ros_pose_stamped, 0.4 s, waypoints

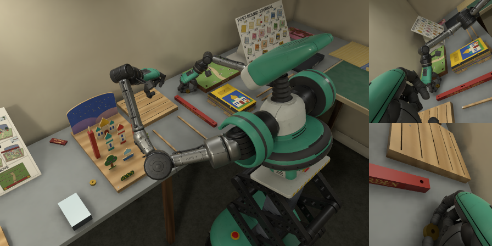R 654 -26 -4, 0 0 -100, 50 86 0, 9, tips 18 29 106, 18 63 107, 6 44 65, -9 41 57, -21 40 52. L 480 287 262, 6 -26 -96, -23 94 -26, 17, tips 17 -24 106, 17 -69 108, 7 -43 74, -10 -40 66, -21 -39 59. Base. Camera -327 832 992, 56 -47 -68, -65 -76 0
right_pose: {position: {x: 0.6541, y: -0.0259, z: -0.0045}, orientation: {x: 0.261, y: 0.965, z: 0.001, w: 0.001}}
right_gripper: {position: 0.0093}
right_thumb: {thumb_x: 0.0180, thumb_y: 0.0290, thumb_z: 0.1063}
right_index: {index_x: 0.0178, index_y: 0.0631, index_z: 0.1074}
right_middle: {middle_x: 0.0063, middle_y: 0.0435, middle_z: 0.0646}
right_ring: {ring_x: -0.0094, ring_y: 0.0407, ring_z: 0.0573}
right_little: {little_x: -0.0214, little_y: 0.0405, little_z: 0.0523}
left_pose: {position: {x: 0.4801, y: 0.2867, z: 0.2617}, orientation: {x: -0.120, y: 0.984, z: -0.132, w: 0.015}}
left_gripper: {position: 0.0169}
left_thumb: {thumb_x: 0.0166, thumb_y: -0.0243, thumb_z: 0.1065}
left_index: {index_x: 0.0172, index_y: -0.0694, index_z: 0.1078}
left_middle: {middle_x: 0.0065, middle_y: -0.0431, middle_z: 0.0742}
left_ring: {ring_x: -0.0099, ring_y: -0.0404, ring_z: 0.0661}
left_little: {little_x: -0.0211, little_y: -0.0395, little_z: 0.0592}
base: {forward: 0.0000, left: 0.0000, turn_left: 0.000}

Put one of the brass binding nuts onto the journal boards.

right_pose: {position: {x: 0.6471, y: -0.0289, z: 0.0220}, orientation: {x: 0.210, y: 0.978, z: -0.002, w: -0.001}}
right_gripper: {position: 0.0000}
right_thumb: {thumb_x: 0.0179, thumb_y: 0.0339, thumb_z: 0.1043}
right_index: {index_x: 0.0192, index_y: 0.0556, index_z: 0.1052}
right_middle: {middle_x: 0.0063, middle_y: 0.0453, middle_z: 0.0624}
right_ring: {ring_x: -0.0104, ring_y: 0.0416, ring_z: 0.0566}
right_little: {little_x: -0.0215, little_y: 0.0417, little_z: 0.0507}
left_pose: {position: {x: 0.4809, y: 0.2868, z: 0.2614}, orientation: {x: -0.120, y: 0.984, z: -0.132, w: 0.015}}
left_thumb: {thumb_x: 0.0166, thumb_y: -0.0243, thumb_z: 0.1070}
left_index: {index_x: 0.0175, index_y: -0.0697, index_z: 0.1081}
left_middle: {middle_x: 0.0066, middle_y: -0.0434, middle_z: 0.0734}
left_ring: {ring_x: -0.0099, ring_y: -0.0405, ring_z: 0.0663}
left_little: {little_x: -0.0216, little_y: -0.0395, little_z: 0.0585}
